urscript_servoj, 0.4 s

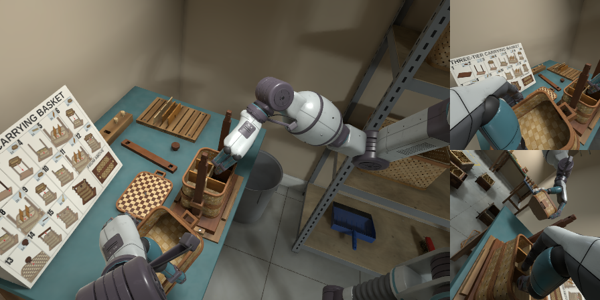R joints 22 28 -9 120 59 -78 -55, 576 -153 139, 36 6 -93, 20 97 14, 3, tips 22 41 153, 24 75 155, 9 54 90. L joints 88 65 -90 109 94 -36 21, 631 184 214, -21 -42 -88, -90 44 1, 119, tips 23 25 147, 30 -116 154, 5 -115 154. Torso joints 541. Base. Camera 487 456 795, 10 -71 -69, -95 -28 15
servoj([0.3775, 0.4910, -0.1627, 2.1021, 1.0248, -1.3540, -0.9595]) # right
rq_move(249) # right
set_thumb([0.022, 0.041, 0.153]) # right
set_index([0.024, 0.075, 0.155]) # right
set_middle([0.009, 0.054, 0.090]) # right
servoj([1.5289, 1.1317, -1.5726, 1.9091, 1.6439, -0.6212, 0.3594]) # left
rq_move(0) # left
set_thumb([0.023, 0.025, 0.147]) # left
set_index([0.030, -0.116, 0.154]) # left
set_middle([0.005, -0.115, 0.154]) # left
set_torso([0.541])
set_base([0.000, 0.000, 0.0000])

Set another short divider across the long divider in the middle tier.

servoj([0.4695, 0.4653, -0.1639, 2.1272, 0.9947, -1.4323, -0.8034]) # right
rq_move(250) # right
set_index([0.023, 0.075, 0.155]) # right
set_middle([0.008, 0.054, 0.092]) # right
servoj([1.5356, 1.1277, -1.5708, 1.9139, 1.6382, -0.6283, 0.3753]) # left
rq_move(31) # left
set_thumb([0.021, 0.020, 0.149]) # left
set_index([0.029, -0.111, 0.154]) # left
set_middle([0.006, -0.104, 0.153]) # left
set_base([0.000, 0.000, 0.0002])
